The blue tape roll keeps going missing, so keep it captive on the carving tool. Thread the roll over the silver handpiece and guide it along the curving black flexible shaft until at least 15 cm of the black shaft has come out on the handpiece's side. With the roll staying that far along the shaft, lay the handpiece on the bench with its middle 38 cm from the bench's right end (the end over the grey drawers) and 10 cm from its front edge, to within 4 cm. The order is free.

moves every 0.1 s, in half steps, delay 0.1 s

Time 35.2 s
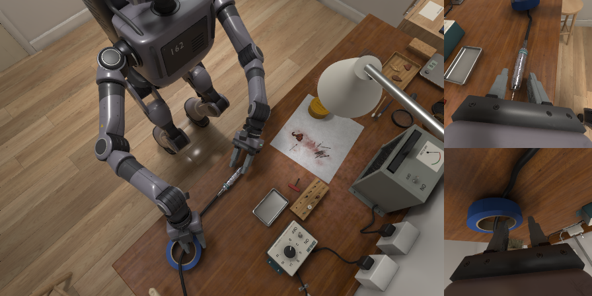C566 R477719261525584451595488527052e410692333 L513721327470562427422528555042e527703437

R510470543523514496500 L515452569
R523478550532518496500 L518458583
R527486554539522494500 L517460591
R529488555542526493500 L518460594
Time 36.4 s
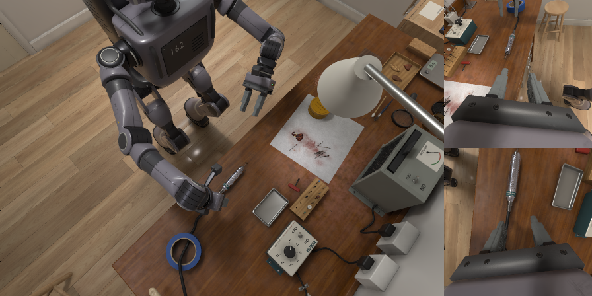C566 R496714300532592521588479458052e431687337 L521699371470562427422528556042e552708467

R539518563542524493500
R537516563540524493500
R535512557537522494500e509546515
R526510541528516494500e508536512
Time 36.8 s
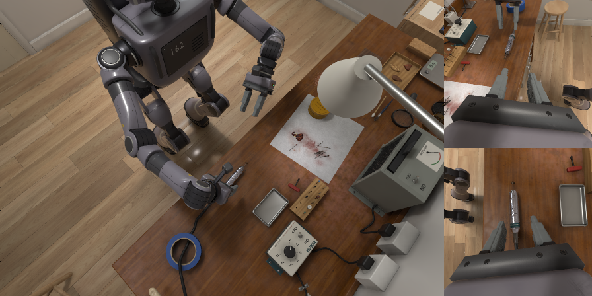C566 R505717314542581541578491438052e433696339 L521699371470562427422528556042e552708467

R517508527519510497500
R506502511
hold
R500500500
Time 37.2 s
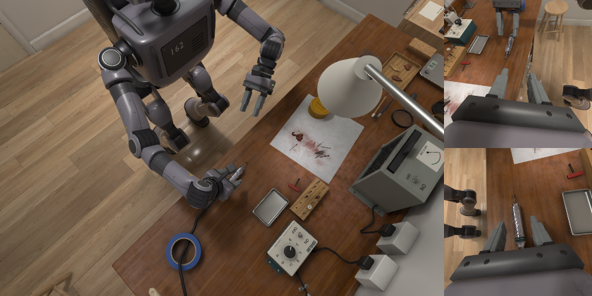C566 R507718317545577546575495434052e433699340 L521699371470562427422528556042e552708467

R500500500500500500500
R500502500
R503510503
R505522509
R508536512500502500500
R508542512
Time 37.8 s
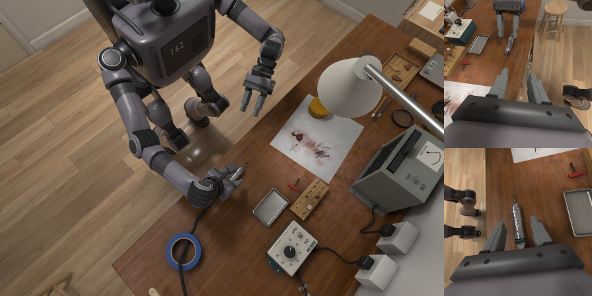C566 R507721318545577546575495434052e433700341 L521699371470562427422528556042e552708467

R506534507
R503520503
R499510502
R500504500
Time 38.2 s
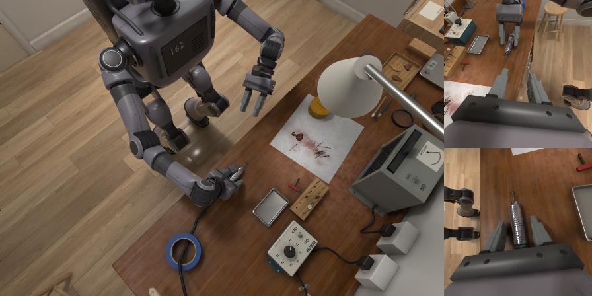C566 R509728320546577545574495433052e432705342 L521699371470562427422528556042e552708467

hold
R500500500500500500460
R500498500500500500460
R500500500500500500460
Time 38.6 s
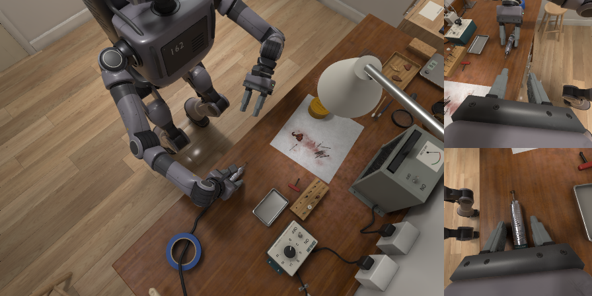C566 R509728320546577545574495433052e432705342 L521699371470562427422528556042e552708467

hold
R500500500500500500472
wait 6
R497494497
R493488491500502500500
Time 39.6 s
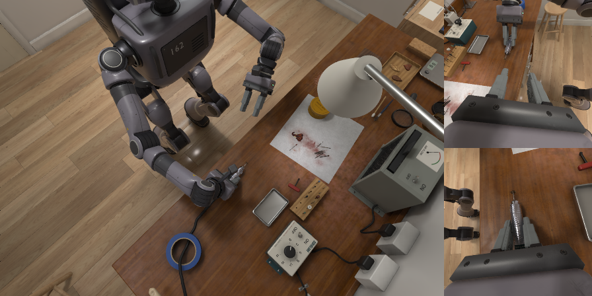C566 R509728320546577545574495433025e432705342 L521699371470562427422528556042e552708467

R484482476501508498500
R472484463501512498500
R460490449500512500500
R457498446500508500500
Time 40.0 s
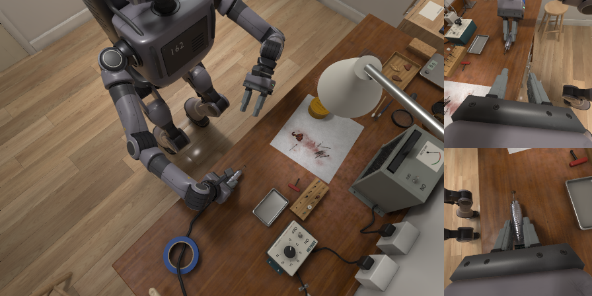C566 R504725314549576543570495429025e428703340 L521699371470562427422528556042e552708467

R464506455500504500500
R476512469
R489514485
R496510494
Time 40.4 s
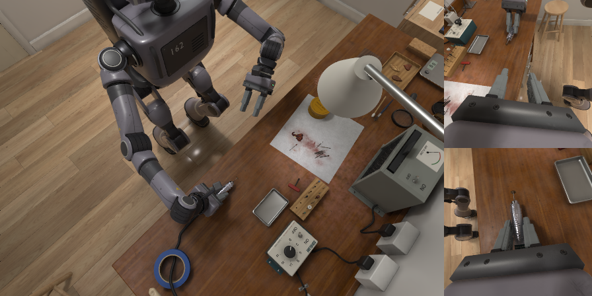C566 R497727305550576541568495427025e426700338 L521699371470562427422528556042e552708467

R498504499
hold
R500500500
hold
R500500500500500500519
hold
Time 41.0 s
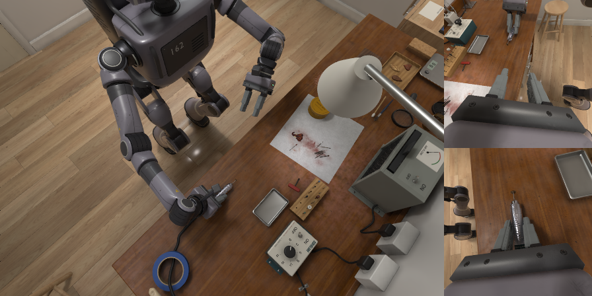C566 R497728305550576541568495427025e426700338 L521699371470562427422528556042e552708467

hold
hold
hold
hold
hold
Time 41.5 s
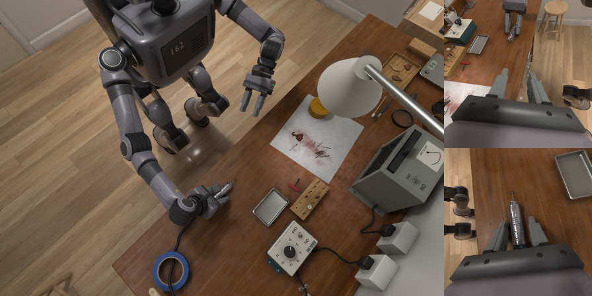C566 R497728305550576541568495427044e426700338 L521699371470562427422528556042e552708467

R499490497
R495480496
R484464498
R468454500
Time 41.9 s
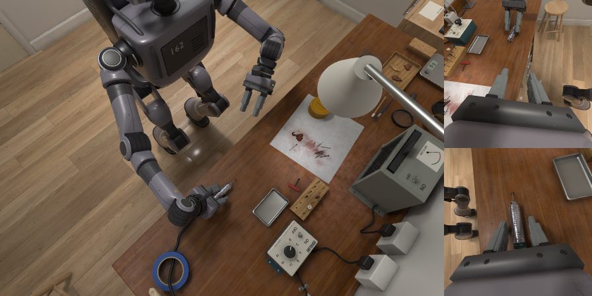C566 R496725304550576541568495427044e426699338 L521699371470562427422528556042e552708467

R444456510
R424464521e416520489
R411470528e390508489
R404472534e376490492
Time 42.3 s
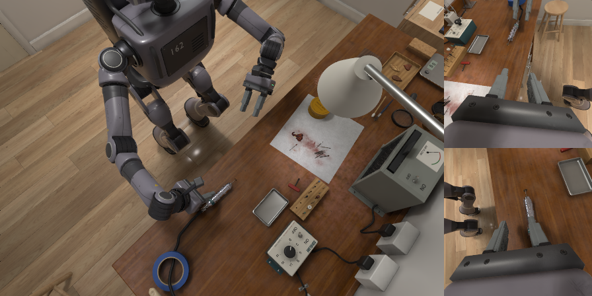C566 R480715308550577540568494427044e408701335 L521699371470562427422528556042e552708467

R403474536502500501500e378484502
R403474536
R407472533
R414476530
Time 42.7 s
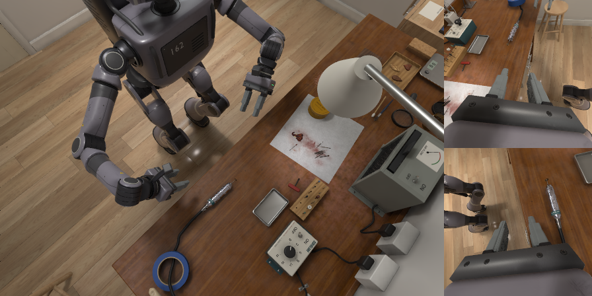C566 R459709316550577540567494426044e383698337 L521699371470562427422528556042e551708467

R434482523
R459488516
R480494507
hold
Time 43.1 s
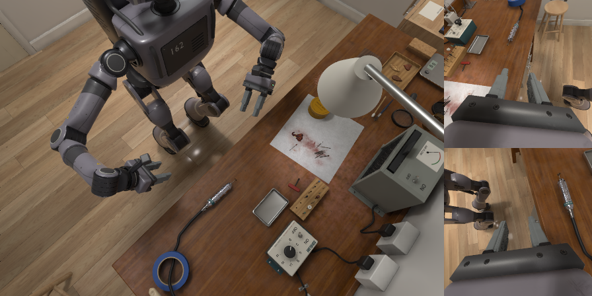C566 R449706319550577540568494426044e372694340 L521699371470562427422528556042e551708467

hold
hold
hold
hold
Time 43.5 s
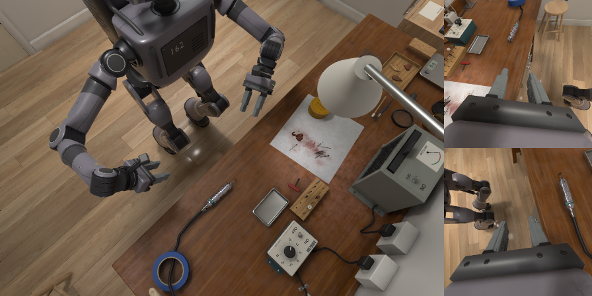C566 R449706319550577540568495427044e372694340 L521699371470562427422528556042e552708467

hold
hold
hold
hold
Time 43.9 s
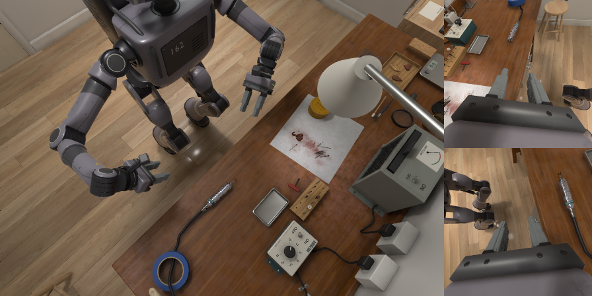C566 R449706319550577540568495427044e372694340 L521699371470562427422528556042e552708467

done
